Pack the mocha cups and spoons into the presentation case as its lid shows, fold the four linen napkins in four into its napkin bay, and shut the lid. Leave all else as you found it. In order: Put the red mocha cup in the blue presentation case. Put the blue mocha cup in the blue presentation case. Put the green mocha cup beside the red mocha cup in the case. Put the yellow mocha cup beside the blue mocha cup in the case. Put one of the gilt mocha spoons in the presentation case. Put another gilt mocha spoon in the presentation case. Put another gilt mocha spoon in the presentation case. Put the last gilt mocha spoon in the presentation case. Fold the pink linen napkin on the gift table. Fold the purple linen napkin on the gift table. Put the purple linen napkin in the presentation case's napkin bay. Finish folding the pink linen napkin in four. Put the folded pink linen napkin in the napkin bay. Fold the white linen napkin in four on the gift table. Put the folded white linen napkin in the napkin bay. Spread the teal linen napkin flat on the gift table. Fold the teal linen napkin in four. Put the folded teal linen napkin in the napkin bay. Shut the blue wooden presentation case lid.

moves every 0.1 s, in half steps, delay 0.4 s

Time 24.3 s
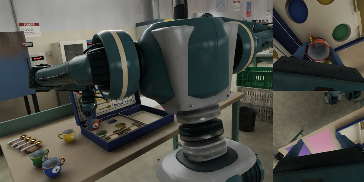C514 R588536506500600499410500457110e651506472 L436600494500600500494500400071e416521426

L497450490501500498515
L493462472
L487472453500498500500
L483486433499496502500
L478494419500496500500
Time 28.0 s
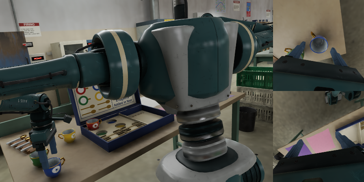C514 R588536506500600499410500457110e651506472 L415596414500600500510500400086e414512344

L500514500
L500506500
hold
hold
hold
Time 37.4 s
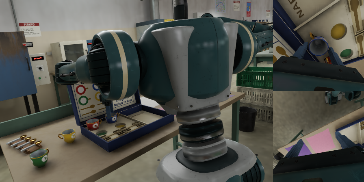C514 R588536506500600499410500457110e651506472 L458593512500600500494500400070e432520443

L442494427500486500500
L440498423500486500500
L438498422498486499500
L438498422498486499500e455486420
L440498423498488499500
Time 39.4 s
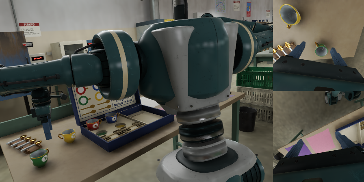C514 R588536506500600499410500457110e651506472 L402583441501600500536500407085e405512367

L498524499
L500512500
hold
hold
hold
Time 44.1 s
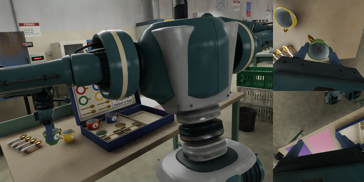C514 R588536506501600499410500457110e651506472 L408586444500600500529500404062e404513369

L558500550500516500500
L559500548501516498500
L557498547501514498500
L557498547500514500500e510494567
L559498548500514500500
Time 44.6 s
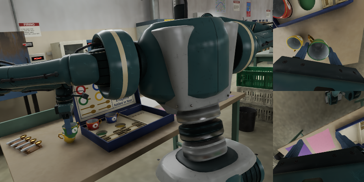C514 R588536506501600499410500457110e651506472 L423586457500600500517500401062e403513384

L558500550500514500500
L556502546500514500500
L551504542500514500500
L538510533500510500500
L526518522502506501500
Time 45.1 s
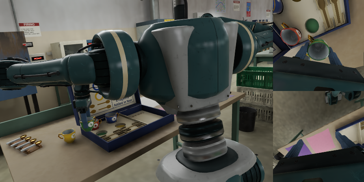C514 R588537506501600499410500457110e651506472 L439586469500600500503500400062e405513402

L514518511
L505514504501502498500
hold
L500502500
L500500500
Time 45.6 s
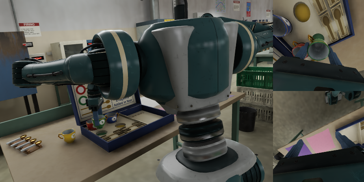C514 R588536506501600499410500457110e651506472 L449589478500600500494500400062e410515416

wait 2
L500504500
L500508500
L500514500
L500518500
L500522500
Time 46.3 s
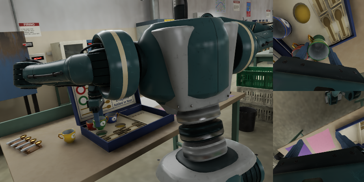C514 R588536506500600499410500457110e651506472 L449590478500600500494500400062e410516416

L500524500
L500524500
L499520502
L500516503
L502510501
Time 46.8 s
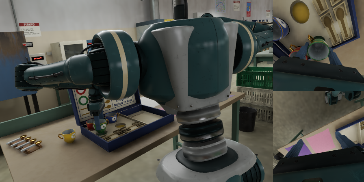C514 R588536506500600499410500457110e651506472 L449595478500600500494500400062e411518417

hold
L501504498
hold
hold
L500504500499500502510
L500504500499500502508
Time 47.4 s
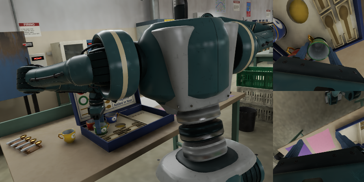C514 R588536506500600499410500457110e651506472 L449599478500600500494500400062e411520417

hold
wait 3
L500492500
L501482498
L501466498
L500454500
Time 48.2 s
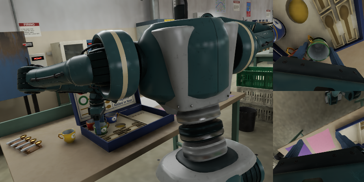C514 R588536506500600499410500457110e651506472 L449599478500600500494500400070e412520418

L500448500
L497450498500498500513
L492462497501486498500e494476491
L486476495501472498500
L483486493498464499500
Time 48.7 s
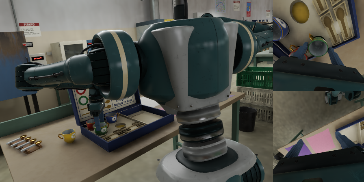C514 R588536506500600499410500457110e651506472 L449593478500600500494500400070e411517417

L480492493498462499500
L480496493500462500500
L479498492500462500500
L479496492500460500500
L479496492500460500500
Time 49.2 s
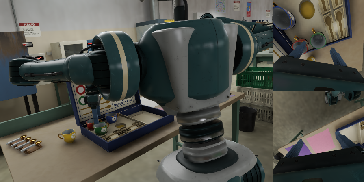C514 R588536506500600499410500457110e651506473 L447584477500600500511500401083e409512414

L480496493500462500500
L480496493500462500500
L480496490500462500500
L480496490500462500500
L479496492500462500500
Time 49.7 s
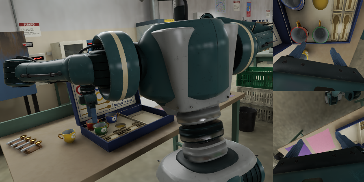C514 R588536506500600499410500457110e651506473 L441583475500600500545500411083e407512409

L479496492500460500500
L479496492500460500500
L480496493500462500500
L480496493500462500500
L479496492500462500500e497492488
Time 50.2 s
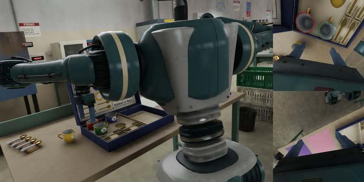C514 R588536506500600499410500457110e651506473 L436582473500600500573500432083e406512405

L479496492500462500500
L480496493500462500500
L480498493500460500500
L479496495500460500500
L480498497500462500500
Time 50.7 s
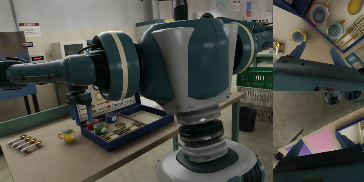C514 R588536506500600499410500457110e651506472 L430581471500600500593500462083e405512401

L480500503500462500500
L480502507500462500500
L482502511500462500500
L482502511500462500500
L482502511500462500500
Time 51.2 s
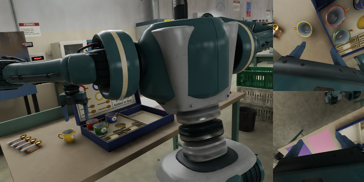C514 R588536506500600499410500457110e651506472 L425580470500600500600500498083e404512398

L482502511500460500500
L482502511500460500500
L482504511500462500500
L479504512500462500500e501494508
L479502512500462500500
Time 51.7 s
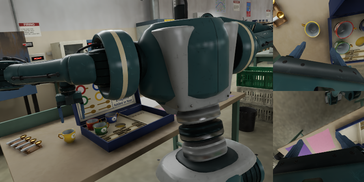C514 R588536506500600499410500457110e651506472 L420581472500600500595500533083e405512399

L480502513502462501500
L482504511500462500500
L482504511500462500500
L483508510500464500500
L486516509500468500500
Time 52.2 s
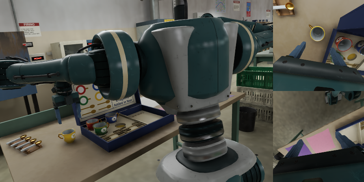C514 R588537506500600499410500457110e651506472 L415581475500600500577500564083e405512402

L491530506500480500500
L496540502
L497536500
L500524500
L500512500
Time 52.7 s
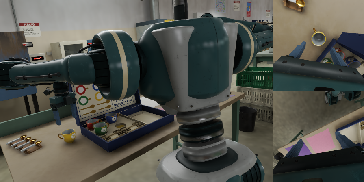C514 R588536506500600499410500457110e651506472 L410584478500600500551500586083e406513404

hold
hold
hold
L500504500
L497510500
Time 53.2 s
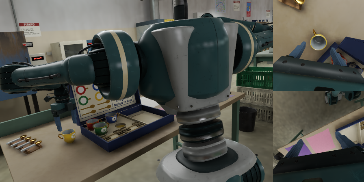C514 R588536506500600499410500457110e651506472 L410591478500600500549500587083e406516406

L497520500
L497528500
L500532500
L497532500
L497532500
L497530500
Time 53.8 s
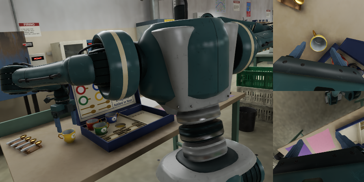C514 R588536506500600499410500457110e651506472 L409593478500600500549500587083e407517406

L498524499
L498514499
L500506500
hold
hold
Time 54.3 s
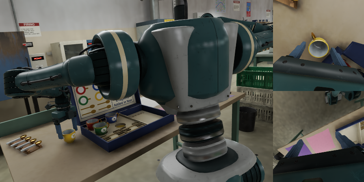C514 R588536506500600499410500457110e651506472 L409602478500600500549500587083e407521407

hold
L500500500500500500492
hold
L500500500500500500492
L500500500500500500492
L500500500500500500492
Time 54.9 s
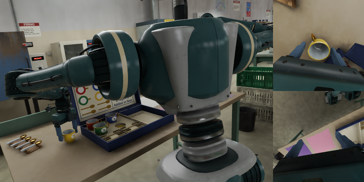C514 R588536506500600499410500457110e651506472 L409604478500600500549500587083e408522408

L500500500500500500492
L500500500500500500492
hold
L500500500500500500492
hold
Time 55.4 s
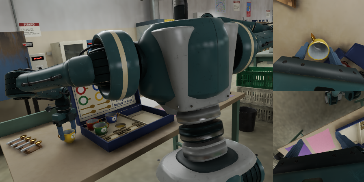C514 R588536506500600499410500457110e651506472 L409604478500600500549500587064e408522408

hold
L500494500
L500486500
L500472500
L500460500
L500454500
L500454500
L500452500
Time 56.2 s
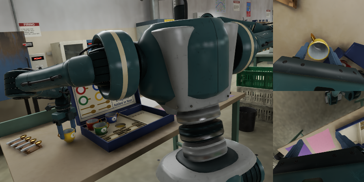C514 R588536506500600499410500457110e651506472 L409602478500600500549500587063e408521407

L500452500e497474498
L504454498
L508460496500502500500
L521472488500514500500
L533484482500526500500
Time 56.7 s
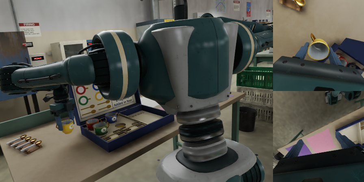C514 R588536506500600499410500457110e651506472 L409590478500600500549500587063e406517405

L544492478500534500500
L548496476500536500500
L549500477500538500500
L549500481498538499500
L543500492498538499500
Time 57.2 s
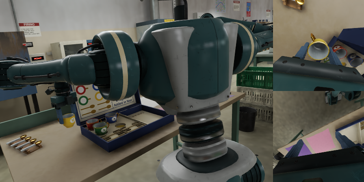C514 R588536506500600499410500457110e651506472 L414582475500600500560500580063e405512402

L536500505500538500500
L530500513500538500500
L530500517500538500500
L530500517500536500500
L530500517500536500500
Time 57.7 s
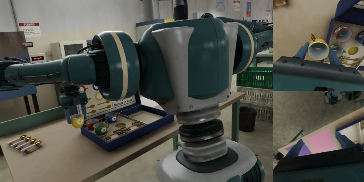C514 R588536506500600499410500457110e651506472 L426582471500600500583500555063e405512400

L528500516500538500500
L528498516500538500500e508494526
L528498516500538500500e508492523
L527498517500536500500
L528502516500536500500
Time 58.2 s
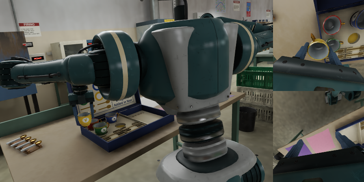C514 R588536506501600499410500457110e651506472 L435582476500600500598500520063e407513407

L528500516500538500500
L530500517500538500500
L530498517500538500500
L528500516500538500500
L528500516500536500500
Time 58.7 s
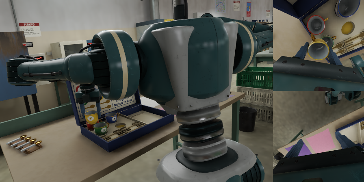C514 R588536506501600499410500457110e651506472 L441582479500600500599500489063e409512412

L528500516500536500500
L530498517500538500500
L530498517501538498500
L528500516501538498500
L528500516500538500500
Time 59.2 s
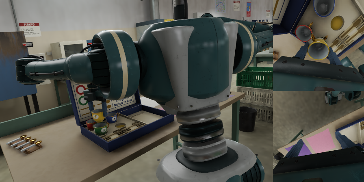C514 R588536506501600499410500457110e651506472 L449582484500600500590500456063e412513419

L528500516502536501500
L528500516502536501500
L528500516500538500500e518496526
L530500517500538500500e520496527
L530498517500538500500e518498523
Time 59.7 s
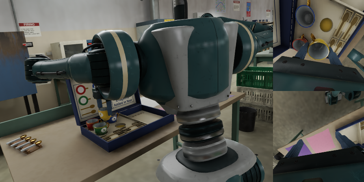C514 R588536506501600499410500457110e651506472 L457582488500600500569500427063e415513425

L528500516500538500500e519502524
L528500516500536500500e521500525
L528502516500536500500
L527502515500536500500
L519510511500528500500
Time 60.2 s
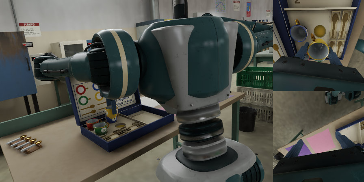C514 R588536506500600499410500457110e651506472 L464582492500600500540500408063e420513432

L514520508500518500500
L506530505
L503534502
L500528500
L500518500
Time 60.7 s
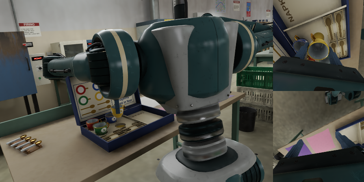C514 R588536506500600499410500457110e651506472 L470583496500600500511500401063e425513437

hold
L498502499
hold
hold
L500502500
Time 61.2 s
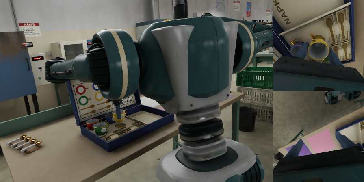C514 R588536506500600499410500457110e651506472 L471590496500600500509500400063e426517438

L500506500
L500514500
L500520500
L500522500
L500522500
L499522502
